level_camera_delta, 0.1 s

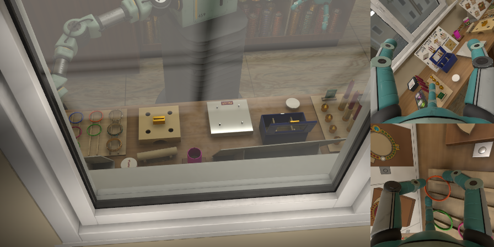R -559 1261 880, -26 84 -47, 41 54 74, 49, tips 0 -23 142, 36 10 145, -36 10 145. L 473 944 1294, -47 7 -88, -87 15 48, 142, tips 0 82 147, 71 -41 147, -71 -41 147. Base. Camera 1294, -2 78 62, 100 2 0

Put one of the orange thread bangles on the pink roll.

R502480500500500500517t500483505i501510502m499511502 L500500500500500500500 B500500500
